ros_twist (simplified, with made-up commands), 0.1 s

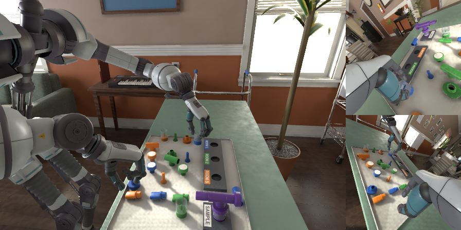R 493 -268 149, 1 1 -100, 82 57 1, 12, tips 21 35 153, 23 81 155, 9 54 93. L 688 127 98, 0 1 -100, -82 58 0, 29, tips 22 -32 153, 30 -81 154, 5 -83 155. Base. Camera 702 -713 592, -14 89 -43, 99 14 -3

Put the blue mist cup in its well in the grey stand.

right_twist: {linear: {x: 0.000, y: 0.000, z: 0.000}, angular: {x: 0.00, y: 0.00, z: 0.00}}
right_gripper: {position: 0.013}
right_thumb: {thumb_x: 0.000, thumb_y: 0.000, thumb_z: 0.000}
right_index: {index_x: 0.000, index_y: 0.000, index_z: 0.000}
right_middle: {middle_x: 0.000, middle_y: 0.000, middle_z: 0.000}
left_twist: {linear: {x: 0.183, y: 0.033, z: -0.015}, angular: {x: 0.00, y: 0.00, z: 0.00}}
left_gripper: {position: 0.014}
left_thumb: {thumb_x: 0.009, thumb_y: -0.010, thumb_z: 0.000}
left_index: {index_x: -0.009, index_y: 0.011, index_z: 0.000}
left_middle: {middle_x: 0.000, middle_y: 0.000, middle_z: 0.000}
cmd_vel: {linear: {x: 0.000, y: 0.000}, angular: {z: 0.00}}
